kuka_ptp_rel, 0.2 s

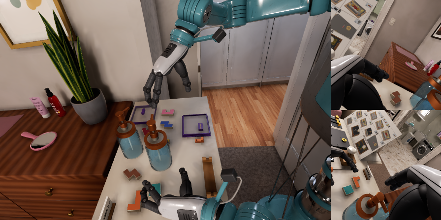R joints 82 29 -71 90 63 -69 30, 560 -70 262, 2 4 -100, 87 50 4, 96, tips 15 -12 123, 24 106 124, 7 106 126. L joints 36 28 -50 77 29 -8 93, 604 87 105, 32 -89 -31, -94 -34 0, 90, tips 15 6 124, 24 -96 127, 7 -101 125. Torso joints 457. Camera 544 348 521, 7 -80 -59, -99 1 -14

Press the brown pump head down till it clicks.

END
